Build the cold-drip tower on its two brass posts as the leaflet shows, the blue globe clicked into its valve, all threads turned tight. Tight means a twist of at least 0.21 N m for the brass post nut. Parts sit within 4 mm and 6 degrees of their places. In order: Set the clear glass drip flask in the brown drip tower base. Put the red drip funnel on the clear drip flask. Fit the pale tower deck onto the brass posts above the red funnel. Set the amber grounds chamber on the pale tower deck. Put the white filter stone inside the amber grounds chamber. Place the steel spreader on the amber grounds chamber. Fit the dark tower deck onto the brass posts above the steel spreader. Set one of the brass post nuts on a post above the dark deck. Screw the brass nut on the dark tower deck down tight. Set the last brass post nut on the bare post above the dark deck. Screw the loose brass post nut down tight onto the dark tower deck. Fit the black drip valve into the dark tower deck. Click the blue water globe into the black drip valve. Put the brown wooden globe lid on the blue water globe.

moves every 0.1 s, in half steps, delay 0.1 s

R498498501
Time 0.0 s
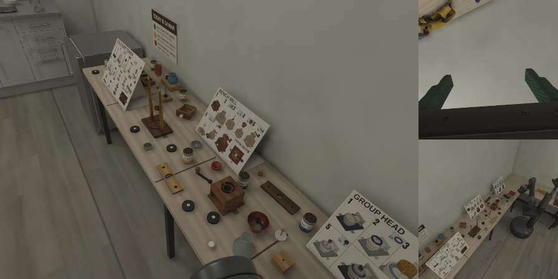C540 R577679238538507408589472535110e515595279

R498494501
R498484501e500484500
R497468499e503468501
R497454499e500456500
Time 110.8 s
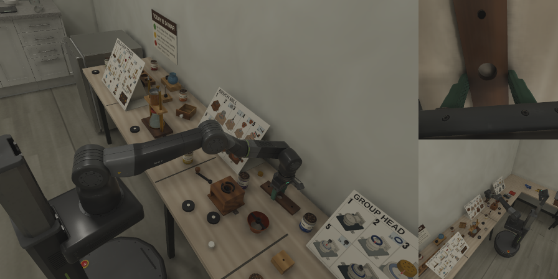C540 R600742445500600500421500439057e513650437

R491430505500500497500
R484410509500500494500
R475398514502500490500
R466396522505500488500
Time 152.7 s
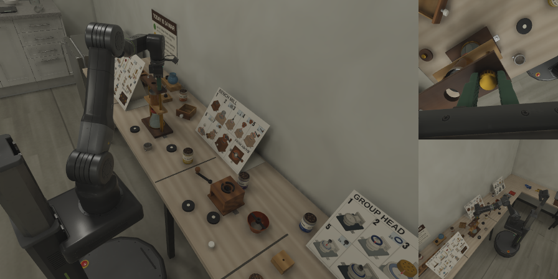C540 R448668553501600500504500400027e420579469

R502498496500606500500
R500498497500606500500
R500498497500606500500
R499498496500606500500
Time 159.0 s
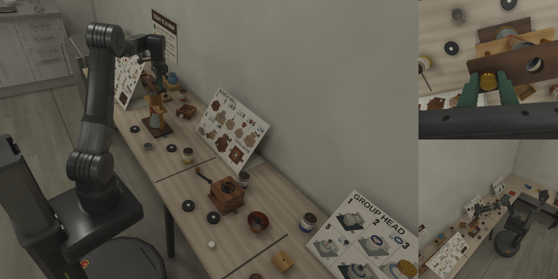C540 R448668553499600500457500590027e420578469

R500498497500608500500
R500498497500608500500
R500498497500606500500
R500498497500606500500
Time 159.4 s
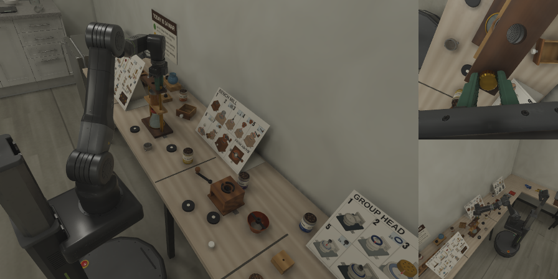C540 R448668553500600501534499594027e420578469

R500498497500606500500
R500498497500608500500
R500498497500608500500
R500498497500606500500
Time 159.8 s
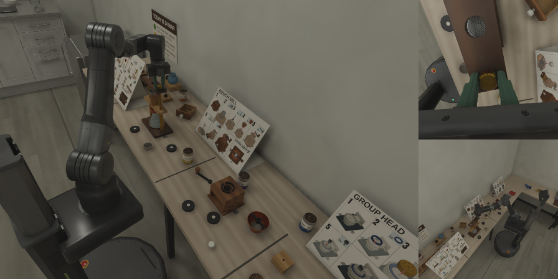C540 R448668552500600501594499533027e420578469

R500498497500606500500
R500498497500606500500
R500498497500608500500
R500498497500608500500
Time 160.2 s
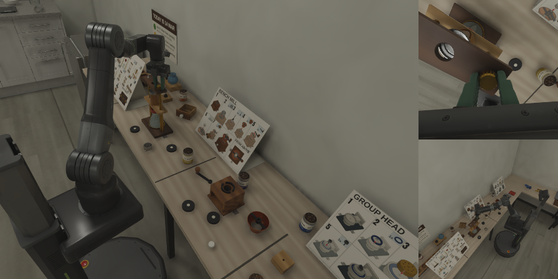C540 R448668552501600500590499457027e419578469

R500498497501606501500
R500498497501606501500
R500498497500606500500
R500498497500608500500
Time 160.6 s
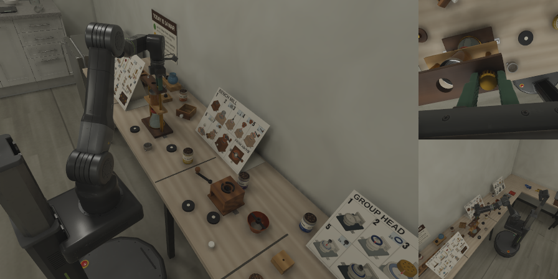C540 R448668552501600500533500406027e420579469

R500498497500608500500
R502498496500606500500
R502498496500606500500
R502498496500606500500
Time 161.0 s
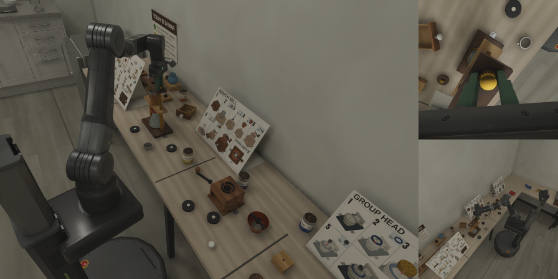C540 R448668553500600499457500410027e420579470

R500498497500606500500
R499498496500608500500
R499498496500600500500
R499498496500564500500
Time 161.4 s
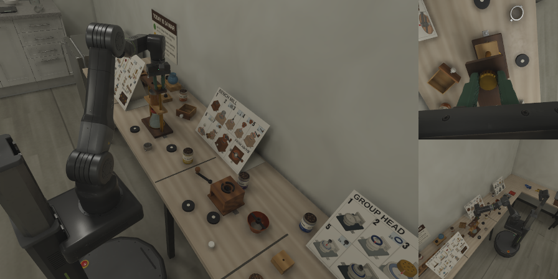C540 R448668553500600499406500467027e420579470

hold
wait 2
R502498496500500500510
R502498496500500500509
hold
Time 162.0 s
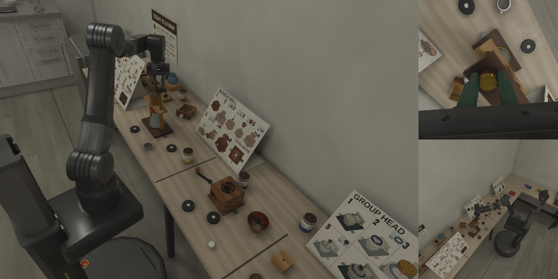C540 R448668553500600499400500495027e420579470

hold
hold
hold
R497498497500476500500
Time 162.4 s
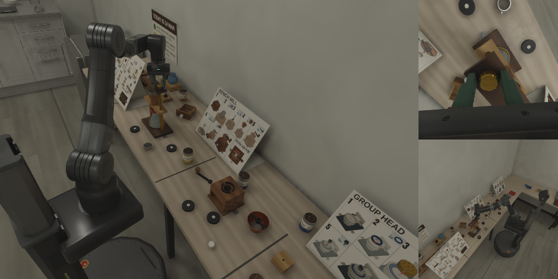C540 R448668552500600499400500495036e420579470

R497498497500434500500
R500498497500404500500
R500498497500396500500
R500498497500394500500
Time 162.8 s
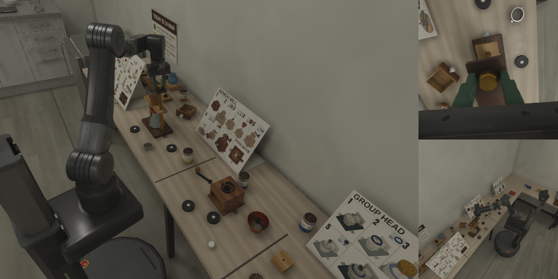C540 R448668552500600499411500455036e420579470

R500498497500394500500
R500498497501394501500
R500498497501394501500
R500498497500392500500
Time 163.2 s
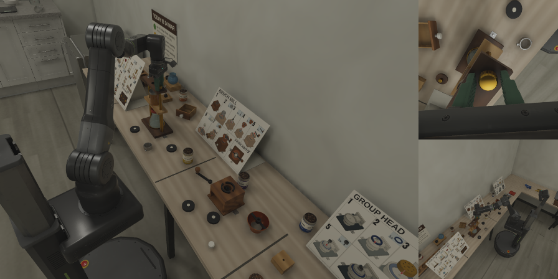C540 R448668552500600500477500403036e420579470

R500498497500392500500
R500498497500394500500
R500496497500394500500
R500496497500394500500
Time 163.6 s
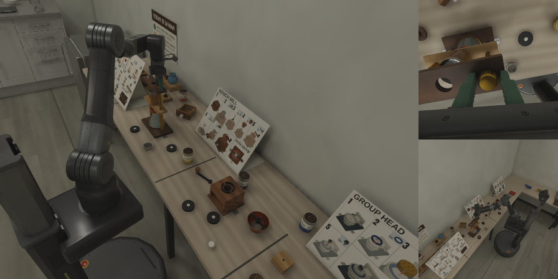C540 R448668552501600500553499415036e420579470

R500498497501394501500
R500500497501394501500
R500498497500394500500
R499498496501392499500
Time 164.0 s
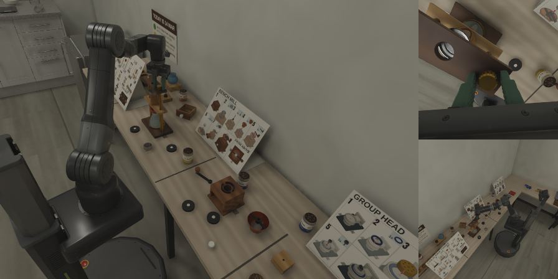C540 R448668552500600500595500468036e420579469

R497498497500392500500
R500498497500394500500
R500498497500394500500
R500498497500394500500
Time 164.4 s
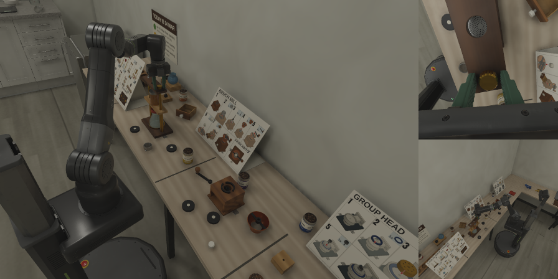C540 R448668553500600500589500545036e420579469

R499498496500394500500
R500498497500394500500
R500498497501394501500
R500498497501394501500
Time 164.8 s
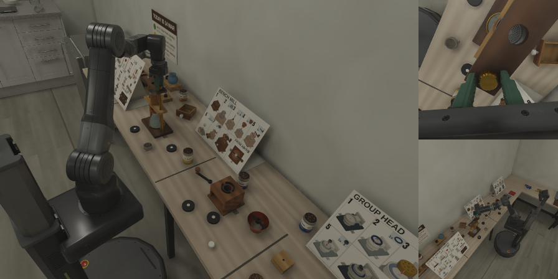C540 R448668552500600500532500595036e420579470

R499498496501392499500
R499498496501392499500
R500498497500394500500
R501498499500394500500
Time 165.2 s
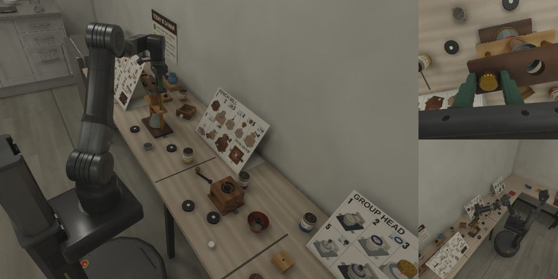C540 R448668552500600500446500584036e420579469

R500498497500394500500
R499498496500418500500
R499498496500458500500
hold
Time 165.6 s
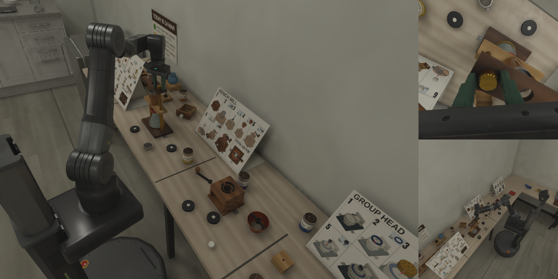C540 R448668552500600499406500534036e420579470

hold
R500498497500502500464
hold
hold
